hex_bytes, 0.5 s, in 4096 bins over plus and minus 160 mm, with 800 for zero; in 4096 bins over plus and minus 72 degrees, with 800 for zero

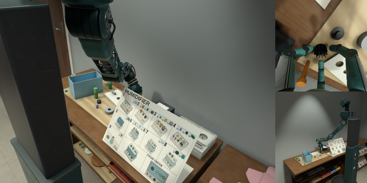R 10 710 977, 0 100 0, -81 0 59, 54, tips 0 -35 152, 30 18 153, -30 18 152. Base. Camera 752, 3 52 85, 100 -5 0

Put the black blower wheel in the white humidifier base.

7FC803847800800800A488008008007F27F380180E7FF801800800800
